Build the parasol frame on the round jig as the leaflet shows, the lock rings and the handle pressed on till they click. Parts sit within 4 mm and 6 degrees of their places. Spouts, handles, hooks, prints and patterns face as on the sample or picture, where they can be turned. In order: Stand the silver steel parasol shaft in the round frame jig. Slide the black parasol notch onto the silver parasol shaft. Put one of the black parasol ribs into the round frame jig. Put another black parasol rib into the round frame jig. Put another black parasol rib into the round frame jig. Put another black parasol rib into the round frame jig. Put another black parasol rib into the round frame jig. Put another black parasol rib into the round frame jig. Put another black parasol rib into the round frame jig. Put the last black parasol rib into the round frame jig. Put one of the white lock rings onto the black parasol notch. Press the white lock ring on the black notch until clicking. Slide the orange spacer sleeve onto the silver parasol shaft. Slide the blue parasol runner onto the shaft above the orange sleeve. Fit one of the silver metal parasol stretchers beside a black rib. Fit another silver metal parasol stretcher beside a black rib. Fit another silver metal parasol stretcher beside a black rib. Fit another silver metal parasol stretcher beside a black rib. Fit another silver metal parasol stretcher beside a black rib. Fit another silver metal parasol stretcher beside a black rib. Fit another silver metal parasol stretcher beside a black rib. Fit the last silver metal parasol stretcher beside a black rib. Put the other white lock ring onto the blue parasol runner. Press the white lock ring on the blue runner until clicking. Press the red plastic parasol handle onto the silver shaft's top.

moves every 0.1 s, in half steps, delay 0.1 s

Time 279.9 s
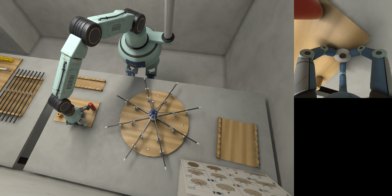C562 R388728335499600499490499401037t500473633i523513633m477513633e428617395

R484452505498502499500i494497497m506496497
R458448513500506500500t500505498i493497497
R426454519500510500500i492496496m507496496
R399468527500516500500t500506497m508495496
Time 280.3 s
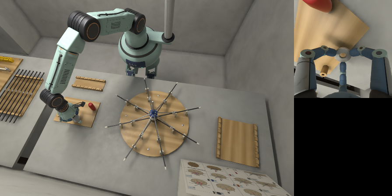C562 R382718337499600499487499401037t500474633i523513633m477513633e427613398

R389476531500518500500i491496495m509495495
R395480529500516500500t500507496
R420494522500512500500i490495494m510494494
R458514513500506500500
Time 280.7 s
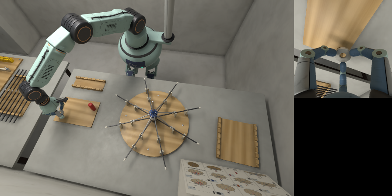C562 R359713343500600499475499403037t500474633i523513633m477513633e417618402

R484518505
R494510501
hold
Ri489496494m510495494
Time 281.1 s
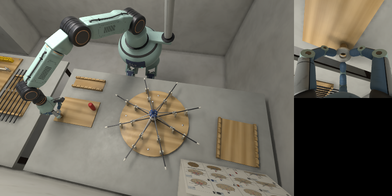C562 R356716344500600499473499404037t500474633i523513633m477513633e413622403

hold
hold
R500504500
R498508499500502503500
R497512498
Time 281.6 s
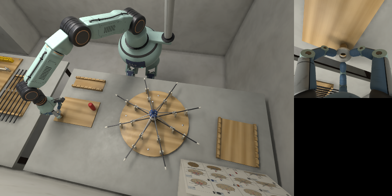C562 R356716344499600499473499404037t500474633i523513633m477513633e413623402

R498514496
R498512499
R500508500
hold
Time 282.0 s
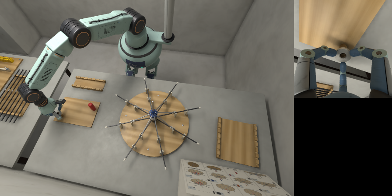C562 R355719344498600499473499404037t500474633i523513633m477513633e413624402

R500502500
hold
Rt500507496i489497494
Rt500505497i491498496m508497496
Rt500502499i497499499m503499499
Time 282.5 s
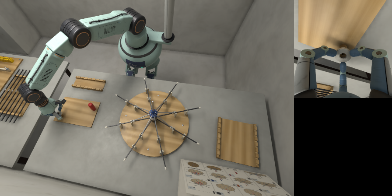C562 R355719344498600499473499404037t500474633i522514633m477514633e413624402

R500498500t500499500i501500500m499500500
R500496500t500496500i503501500m497501500
Rt500494500i505502500m495503500
R500498500498500499500t500492506i514508513m486508513
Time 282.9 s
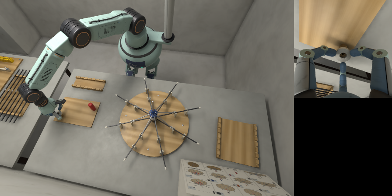C562 R355719344498600499473499404040t500472632i524514633m475514633e413624402

R500498500497500498500t500484513i516509513m483510514
R499498502492500494500t500483512i514508510
R500498503484500491500t500488507
R502498501478498486500
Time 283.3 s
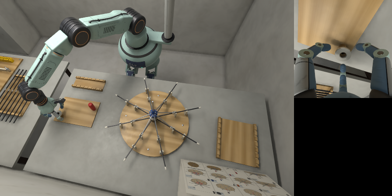C562 R355719344502600495472495404078t500455645i540524646m458524647e412624403

R503498502474498481500
R505498504470498477500t500499500
R503496502467500477500t500499500
R504494501467500477500
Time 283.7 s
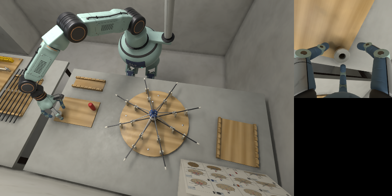C562 R356718344516595474472479406082t500452646i542525646m457525647e408621408

R506496502468498479500
R508496503470498480500
R505496504476500482500
R503496502482500487500
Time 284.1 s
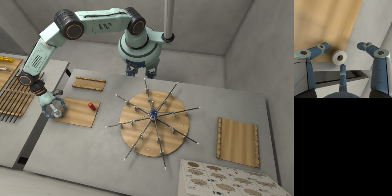C562 R358716343529584454468463413082t500451646i542525646m457525647e404621413

R503498502489500492500
R504500501494500495500
R503502500
hold
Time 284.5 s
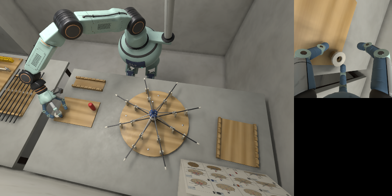C562 R359716344534579448466459415082t500451646i542525646m457525647e401622415

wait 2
Rt500507501i507504500m507496500
Rt500504502i506503500
Rt500504502
Rt500506501i503501500
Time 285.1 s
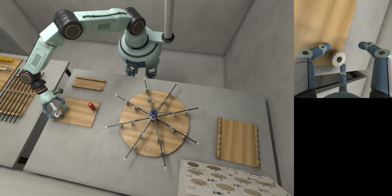C562 R359716344534579448466459415079t500456647i546527646m462522647e401622415

Rt500507501i502501501
Rt500508500i502501501
Rt500508500i502501501
Rt500508499i502501500
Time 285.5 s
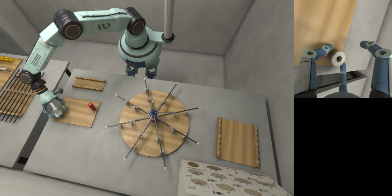C562 R359716344534579448466459415075t500462649i549529647m464521647e401622415

Rt500508499i503502500
Rt500508499
Rt500507499
Rt500507499i502501501
